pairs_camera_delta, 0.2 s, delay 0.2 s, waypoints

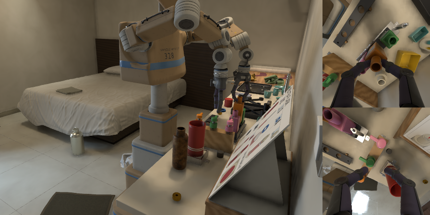R 258 3 1009, -1 94 33, -5 33 -94, 38, tips 0 -27 145, 0 27 146. L 423 -46 1185, -1 94 34, 97 -7 25, 19, tips 0 18 145, 0 -18 146. Base. Camera 544, 1 -94 -33

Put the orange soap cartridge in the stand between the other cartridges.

R: position x=+0 y=+1 z=-1 rotation rx=+0.8 ry=+0.0 rz=+0.3 grip=+1 thumb thumb_x=+0 thumb_y=+1 thumb_z=+0 index index_x=+0 index_y=+1 index_z=+0 | L: position x=+0 y=+6 z=+2 rotation rx=-0.2 ry=+0.1 rz=-0.1 grip=-14 thumb thumb_x=+0 thumb_y=-20 thumb_z=-9 index index_x=+0 index_y=+30 index_z=-15 | base forward=+0 left=+0 turn_left=+0.0
